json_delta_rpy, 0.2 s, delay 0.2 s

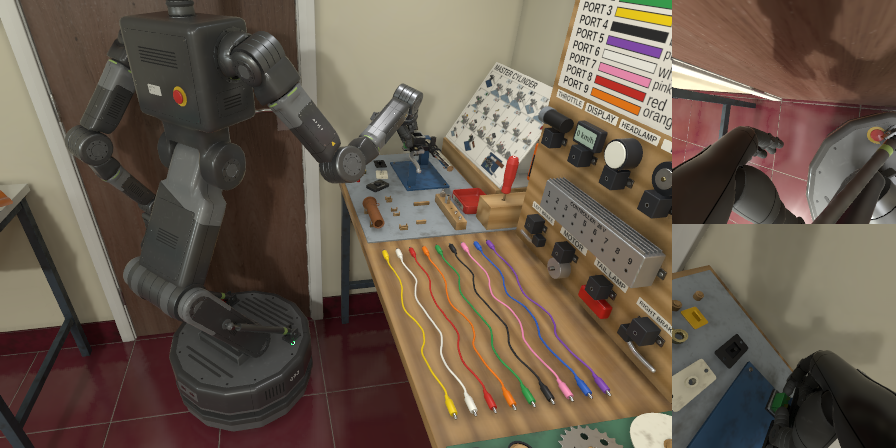R 508 -372 922, 23 -23 -95, 71 71 0, 7, tips 17 31 106, 18 62 108, 6 45 63, -10 43 56, -22 42 51. L -71 258 531, -11 -55 -83, 5 -84 55, 96, tips 15 12 123, 21 -106 124, 4 -106 125, -13 -107 122, -28 -104 102. Base. Camera -747 -974 1484, 69 49 -54, 58 -82 0

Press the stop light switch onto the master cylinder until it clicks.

{"right": {"position": {"x": 0.3, "y": -0.4, "z": 4.5}, "grip": 0.00}}
